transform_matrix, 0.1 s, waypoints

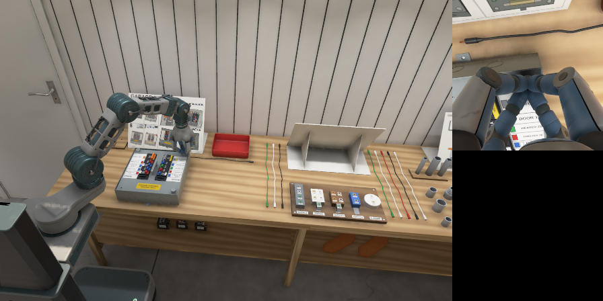R 566 -385 894, 0 0 -100, -80 -60 0, 4, tips 0 -11 155, 11 0 155, 0 11 155, -11 0 155. Base. Camera -635 -696 1939, 76 6 -65, 9 -100 1
matrix: 0.597 -0.802 0.000 0.566 -0.802 -0.597 -0.002 -0.385 0.001 0.001 -1.000 0.894; gripper: 0.004; thumb: 0.000 -0.011 0.155; index: 0.011 0.000 0.155; middle: 0.000 0.011 0.155; ring: -0.011 0.000 0.155
base: 0.000 0.000 0.000

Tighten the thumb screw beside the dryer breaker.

matrix: 0.592 -0.806 0.003 0.567 -0.806 -0.592 -0.003 -0.385 0.004 0.000 -1.000 0.899; gripper: 0.030; thumb: 0.000 -0.027 0.158; index: 0.027 0.000 0.158; middle: 0.000 0.027 0.158; ring: -0.027 0.000 0.158
